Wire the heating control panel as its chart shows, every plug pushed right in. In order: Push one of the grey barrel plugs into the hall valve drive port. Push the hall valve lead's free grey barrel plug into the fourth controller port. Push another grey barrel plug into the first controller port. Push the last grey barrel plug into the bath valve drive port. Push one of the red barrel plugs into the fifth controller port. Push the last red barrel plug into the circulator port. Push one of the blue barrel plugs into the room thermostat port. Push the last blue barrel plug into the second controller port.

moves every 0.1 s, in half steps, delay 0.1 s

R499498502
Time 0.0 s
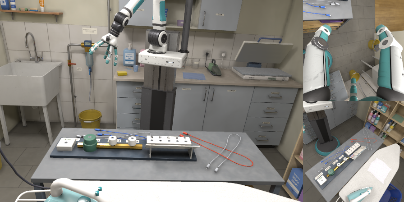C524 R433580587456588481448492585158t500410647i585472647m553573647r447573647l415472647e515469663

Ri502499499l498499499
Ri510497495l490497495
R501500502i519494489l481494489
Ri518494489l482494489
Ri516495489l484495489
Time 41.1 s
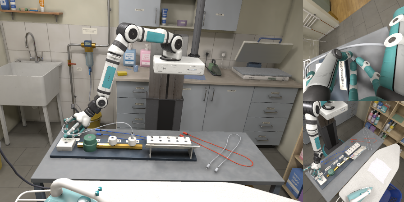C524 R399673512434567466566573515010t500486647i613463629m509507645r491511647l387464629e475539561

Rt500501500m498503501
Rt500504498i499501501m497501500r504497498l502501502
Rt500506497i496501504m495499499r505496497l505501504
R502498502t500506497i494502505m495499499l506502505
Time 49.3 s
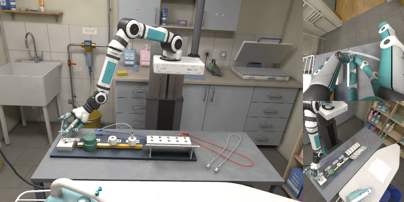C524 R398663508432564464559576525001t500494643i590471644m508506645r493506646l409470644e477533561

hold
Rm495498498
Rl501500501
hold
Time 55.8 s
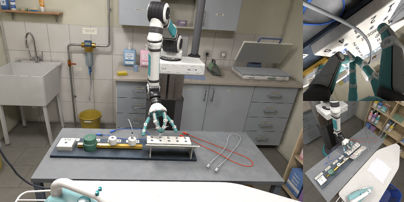C524 R526652498519564425509423437001t500494643i589471645m508505645r493506645l411471645e514511547

R502500500500502494500
R504504496499502488500
R504508494499500486500
R504512494499500486500
R502510498
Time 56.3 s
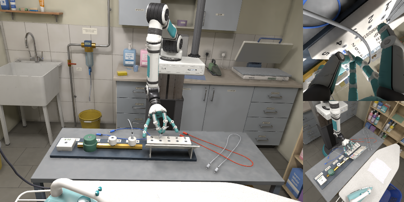C524 R527654497524562425502422437001t500494643i589471645m508505645r493506645l411471645e512514545

R500506500
hold
hold
hold
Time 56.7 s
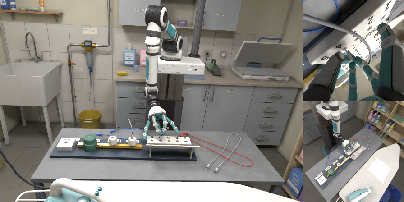C524 R527655496525561425501422437001t500494643i589471645m508505645r493506645l411471645e511515545

R500500502
hold
R502504502
R500504502
R498502504506498504500
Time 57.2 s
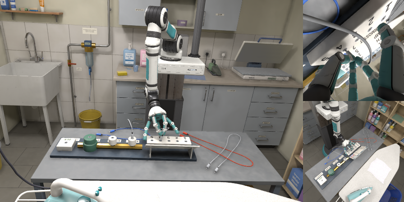C524 R527656496525561425501422437001t500494643i589471645m508505645r493507645l411471645e511516544

R498502506509498511500
R497500508515498517500
R495500510519500521500
R495502508517500519500
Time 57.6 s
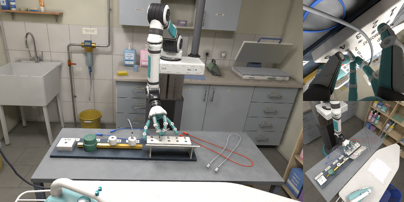C524 R526656498518571432510430430001t500494643i589471645m508506645r493507646l411471645e516510546

R495504508513498515500
R496504506507500509500
R498502502504500504500
hold
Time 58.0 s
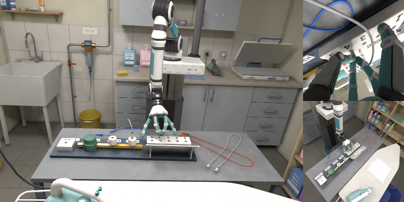C524 R526657498514576436516435426002t500494643i589471645m509507646r493507646l411471645e519508546

R498500502m494497497
hold
R498502502
R496504504
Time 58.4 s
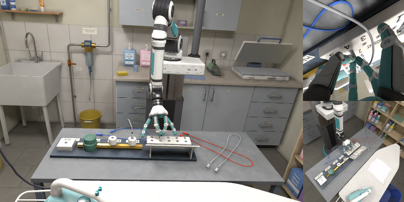C524 R526657499513576437516435426002t500495643i589471645m509507646r493507646l411471645e519508546

R496508504
R496510504
R498512504m494497497r504497498
R498516506t500499501i504499499m495497497r504498498l497499498
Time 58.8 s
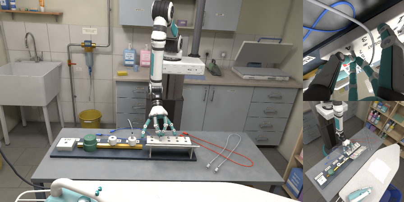C524 R525658499514576436516435426003t500495643i589471645m509509647r492508646l411471645e519509546

Ri506498498r504497498l494498497
Ri506498497l493498496
R500510498i504499497
R500506498i503499498l496499498
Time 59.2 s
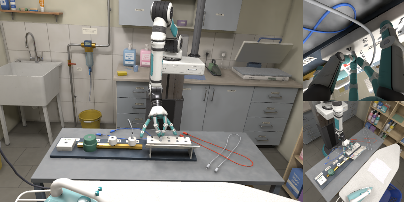C524 R525658499513575436516434426006t500494644i595469642m509511647r493510647l405469642e518510546

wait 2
R500506500
Ri501500500l500500499
Rl499500499
R500504500t500494501i504499497m498500498r500500499l496499497
R500500498t500485503i509497493m504508500r494508500l490497493
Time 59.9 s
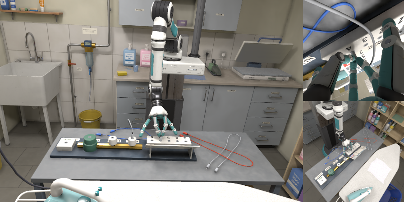C524 R525658499513576436516435426005t500494644i599468641m509510647r493509646l402468640e519509546

R500498498t500479503i513495489m507513500r491514501l488496491
R498494500t500483502i511496491m509514501r491514501l490497492
R498490504i507498494m508513500r494509500l493498494
R500488506m507511501r497504500
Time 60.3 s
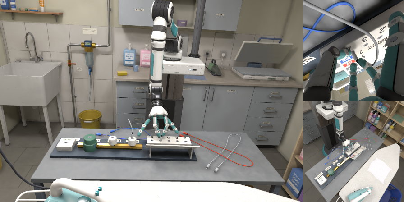C524 R525658499513576437516435425035t500473647i610464631m514519646r485521647l390465632e519508546

R499486508
R497484514m504506501
R494478522m502503501
R494472522
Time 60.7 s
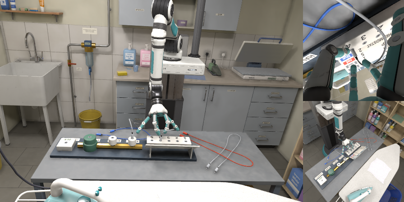C524 R525655501513576437516435425045t500471647i612464629m520528646r483523647l388464630e518505549

R497480516m499499501
Rm497496500
Rm497495500
hold
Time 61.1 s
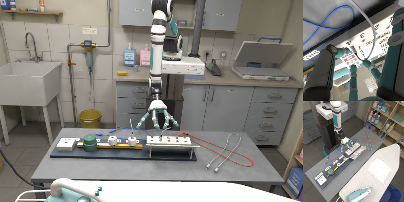C524 R524652503513576437516435425044t500471647i612464629m519526647r483523647l388464630e518503551

hold
R501486510
R507470519
R522454524498494502500
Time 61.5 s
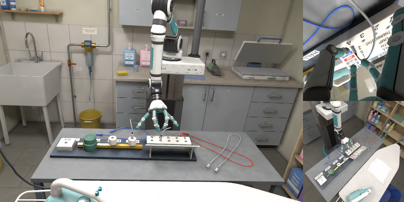C524 R524650504513576437516435425042t500471647i612464629m517524647r483523647l388464630e519500553

R538446523500486506500t500503500m498498500r501498500
R547454513503476510500t500506500m496495500r503496500
R550470504505470514500
R546480497507470515500t500505500m496495500r503496500
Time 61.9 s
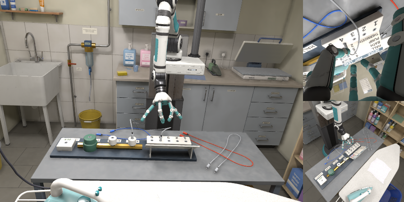C524 R533640508517578439529437428035t500475647i612464629m515521647r485521647l388464629e527490561

R542486495507470517500t500503499m498498499r501498499
R539490491507470517500t500506497i498501502m497496497r503496498l502500502
R537492491507470517500t500501500i501500500m499499500r501498500l499500500
R537494491507470517500
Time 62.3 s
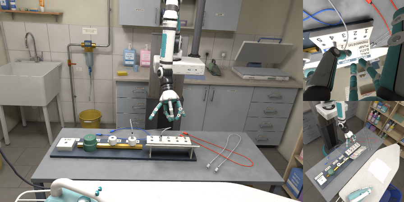C524 R543638506519583448553446434025t500481645i612464630m512517645r487518646l388464630e534487564

R535496490505470518500l499500499
R533496488505472518500
R533498490507472519500
R531498490507472521500
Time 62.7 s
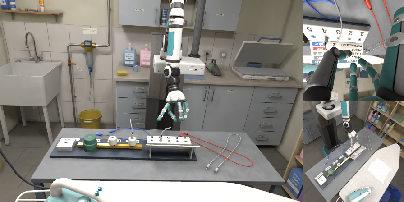C524 R550637504518588456573458446026t500479647i613464629m512517647r487517647l388464629e541486564

R529500488505472520500
R529500488505472520500
R529502488505474520500
R529502490505474520500
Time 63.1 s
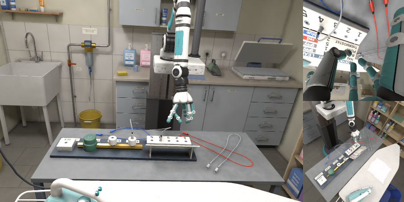C524 R557638501512592463588473462026t500479647i613464629m512517647r487517647l387464629e547486564

R529502490504474522500
R527502488504474522500
R527504488504474522500
R527506488504474522500
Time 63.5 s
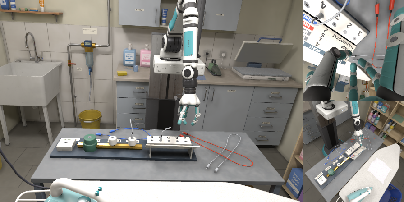C524 R563639498503595468597490480026t500479647i613464629m512517647r487517647l387464629e553488562

R527504488504476524500
R527504488502476524500
R527504486502476524500
R527508486502476524500
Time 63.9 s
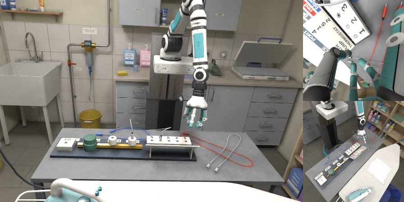C524 R570640495491595470600509499026t500479647i613464629m512517647r487517647l387464629e561492560

R527508486502476524500
R525508486502478526500
R527508486502478526500
R527510486502478526500
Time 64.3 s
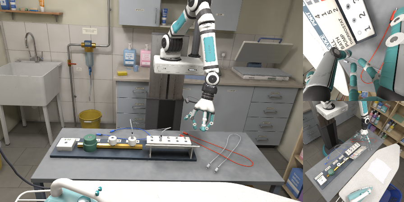C524 R575642492478593470595528517026t500479647i613464629m512517647r487517647l387464629e569497558

R527510484500478528500
R527512482498478528500
R527514482498480528500
R527516480500480528500
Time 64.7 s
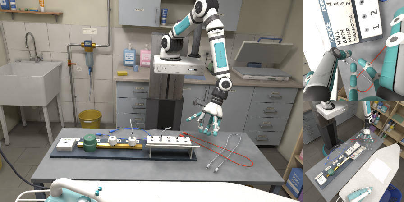C524 R582645487464587465583547532026t500479647i613464629m512517647r487517647l387464629e578505555

R527518480500480528500
R528520478496482530500
R528524474496484530500
R528530470496484530500
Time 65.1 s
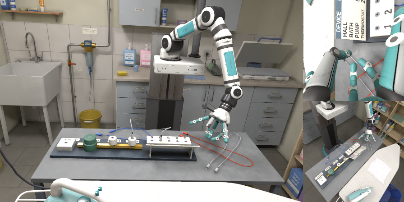C524 R588649482451577458565564542026t500479647i613464629m512517647r487517647l387464629e587517553

R524538466494486530500
R517544461492490526500
R509546461493494518500
R500536472493498510500
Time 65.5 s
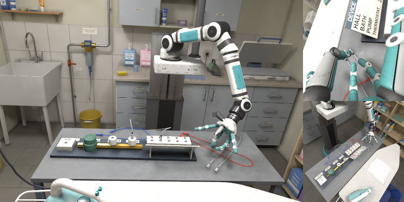C524 R593658473440564451546577544026t500479647i613464629m512517647r487517647l387464629e594536549

R493522483496502502500
R494510494
hold
hold
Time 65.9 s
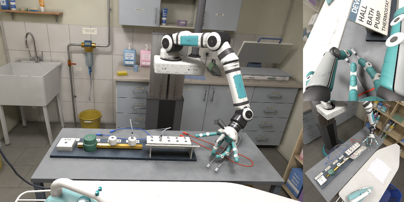C524 R592663470439561451545579542026t500479647i613464629m512517647r487517647l387464629e594541548

hold
R484510495
R473522488
R473524484
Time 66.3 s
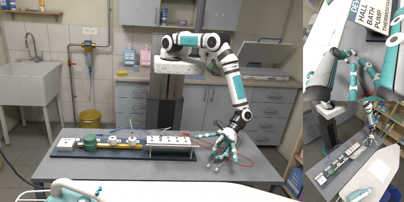C524 R589666468439562451545579542026t500479647i613464629m512517647r487517647l387464629e593543546

R481520483
R489518489
R492514495
R492508501
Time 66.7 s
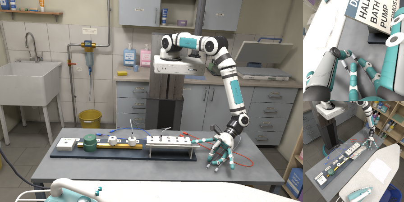C524 R587670465439562450545579542026t500479647i613464629m512517647r487517647l387464629e592548544

R492502503500502500500
R487498509
R483498513500504500500
R479498517500506500500
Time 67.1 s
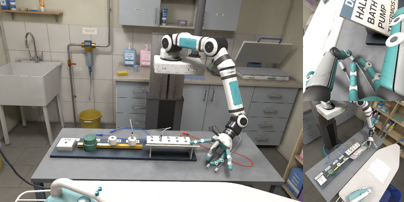C524 R585671467438562452546579541026t500479647i613464629m512517647r487517647l387464629e591547544

R479498517
R483498515500504500500
R487498511
R496498504
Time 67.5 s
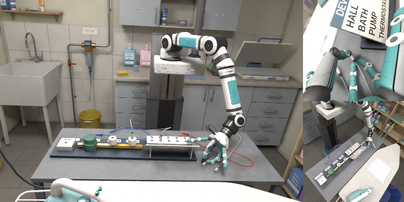C524 R581671469436562454547579540026t500479647i613464629m512517647r487517647l387464629e590546544

R504498498
R504498498
hold
R498498502
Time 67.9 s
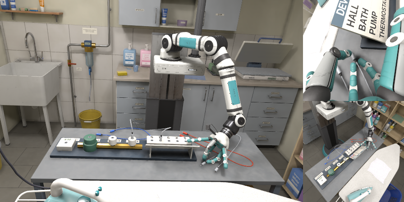C524 R582671469436562454547579540026t500479647i613464629m512517647r487517647l387464629e591546544

hold
R498498500
R496500496500506500500
R492500493500510500500
R493502491500508500500
R492504493t500502500m499498500r501500501
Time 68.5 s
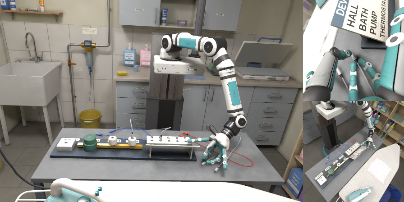C524 R581671468434562457549579538025t500479647i613464629m512517647r488516646l387464629e590549543

R494508500t500506500m497495500r503497501
R498512506
R500512506t500506500m496496500r503498501
Rt500506500m496497500r504499501
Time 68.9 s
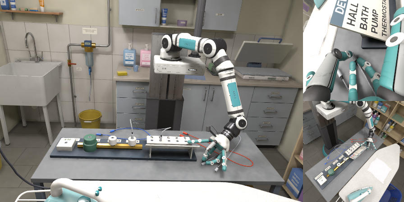C524 R581672467434562457549579538014t500484647i613464629m511511647r489509646l387464629e590550543

R496504502t500503498i499500501m497500499r503502500l501500501
Rt500506496i496501503m495497497r505499498l504501504
Ri494501505l506502505
Rt500503499i494502505l506502505
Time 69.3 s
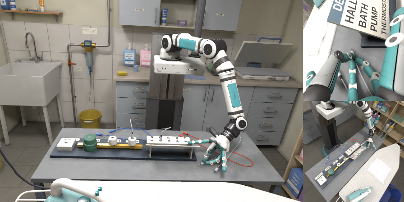C524 R581673467434562457549578538004t500490644i611464631m508507645r492506645l389464631e590551543

R496496502t500502500i494502505r504501499l506502505
Rt500502500i494502505r504500499l506502505
R496494502t500503498i494502505m495498498r505499498l506502505
R498494502i494502504l506502504
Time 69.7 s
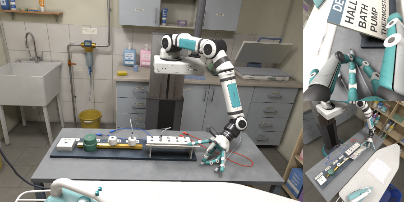C524 R581673467434562457549579538002t500493644i604466637m508507645r492506645l396467637e590550543

R500492502t500502499i494502504l505501503
R500492502l504501503
R498488502i495502503m495498498l505501503
R498482502i495501503l504501502
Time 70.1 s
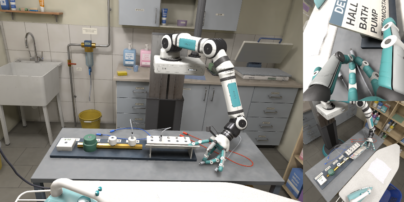C524 R581672467434562457549579538001t500494643i598468641m508507645r492506645l401468641e590549543

R498476502i496501502l501500500
R498470504i497501502l501501500
R498466502i498501501l503501501
R498470502i498501501
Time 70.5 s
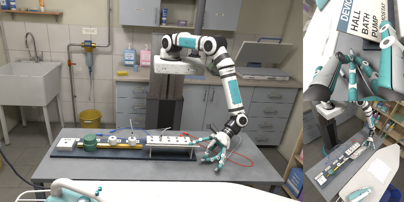C524 R581666467434562457549579538001t500494643i593470644m508506645r492506645l405469642e590544544

R498480502l504501502
Ri499500500m495498498l503501502
Rt500499501i498501501m497500499r504500500l505502502
Rt500497502i501500499m498501500r503502501l498500499
